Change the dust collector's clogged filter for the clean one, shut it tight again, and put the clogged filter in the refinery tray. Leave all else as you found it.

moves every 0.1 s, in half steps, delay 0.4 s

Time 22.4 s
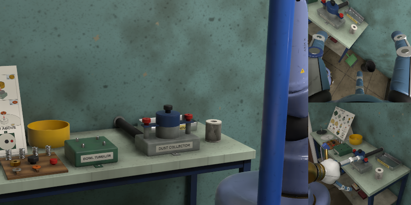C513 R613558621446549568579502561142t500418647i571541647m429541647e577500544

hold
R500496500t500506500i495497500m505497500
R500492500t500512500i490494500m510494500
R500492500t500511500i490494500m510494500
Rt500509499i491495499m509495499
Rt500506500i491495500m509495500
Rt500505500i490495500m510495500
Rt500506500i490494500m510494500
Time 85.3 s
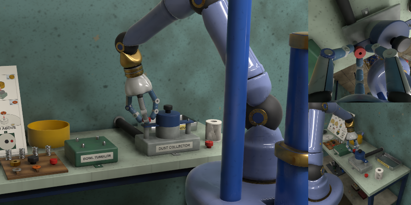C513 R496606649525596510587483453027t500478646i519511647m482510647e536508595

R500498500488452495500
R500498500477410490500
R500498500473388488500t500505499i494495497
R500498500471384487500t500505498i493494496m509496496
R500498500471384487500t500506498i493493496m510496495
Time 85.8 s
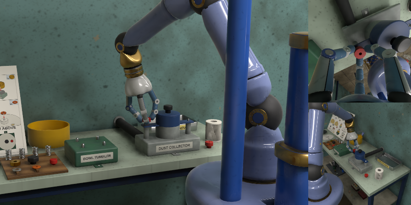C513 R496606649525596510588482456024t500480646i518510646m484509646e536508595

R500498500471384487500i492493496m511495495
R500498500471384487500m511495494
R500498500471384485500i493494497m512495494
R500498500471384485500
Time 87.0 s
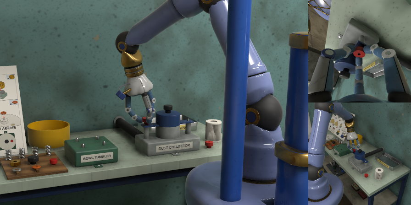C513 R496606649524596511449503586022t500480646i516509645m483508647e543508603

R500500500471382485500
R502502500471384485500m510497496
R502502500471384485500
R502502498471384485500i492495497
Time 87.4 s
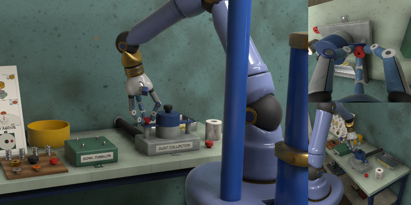C513 R496606649524597511404522514022t500480646i517509645m484508646e545508606

R502502498471384485500
R502502498471384485500
R502502500471384485500i491494495m509499497
R504502500471384485500
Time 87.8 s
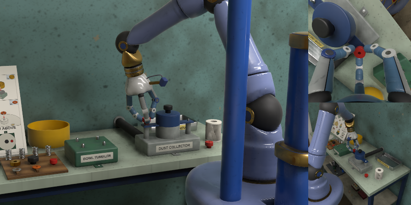C513 R496605649524597511431524432022t500480646i518509646m485508645e547508609

R504502500471384485500
R504502500471384485500i491492494m509501498
R504502502473392486500
R504502502483432490500
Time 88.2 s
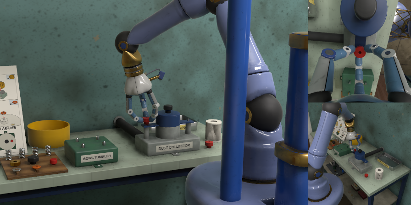C513 R496605649524597510510508401022t500481646i518510647m485506644e549509612

R504504502494474495500
hold
hold
Rt500503499i493494496m507499498
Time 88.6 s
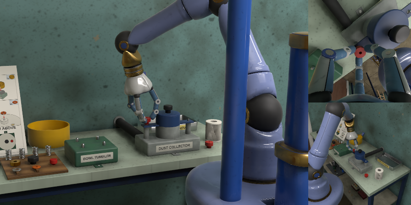C513 R496605649524597510580486442022t500482645i518510646m484507645e551511617

Rt500501500i497498499m503500500
Rt500499500i501500500m499500500
Rt500499500i501501500m499501500
Rt500498500i502501500m499501500
Rm499501500
R502500500
hold
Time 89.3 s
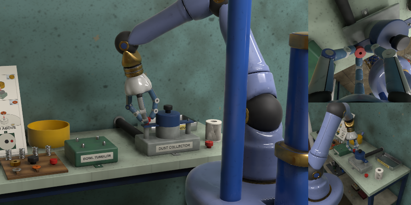C513 R496605649524596511587484453024t500481645i519511647m483508646e551511617

R500498500502508500500m501501499
R500494500512548505500i501501500
R498490500523592512500t500500499
R498486498529612515500
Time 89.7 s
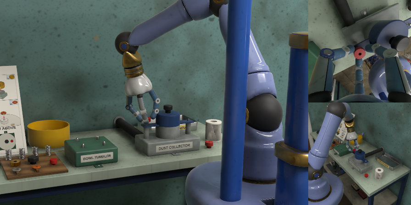C513 R496606649525596511586483452028t500478645i520511646m481509646e551511617

R498488498529616513500t500501500m500499500
R500492500529616513500
R500498500529616513500t500499501m498501501
R500498500529616515500t500497501i501500500m498502501
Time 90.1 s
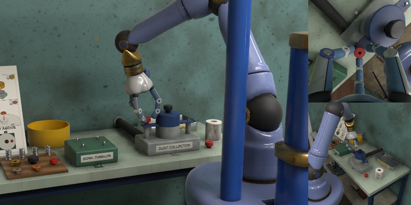C513 R496604649524596511557495418028t500479645i521512646m481510645e550510615

R500500500529616515500t500497501m498502501
R500500500529616513500
R500500500529616513500t500498501m499501501
R500498500529616513500
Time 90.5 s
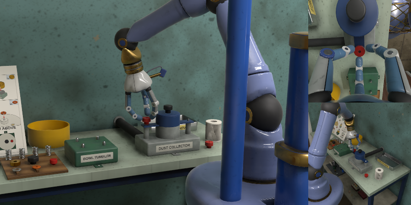C513 R496603649525596511474517405029t500479645i521512646m480510646e548508611

R500498500529616515500m499501500
R500500500529616515500
R500500500529616513500
R500500500529616513500
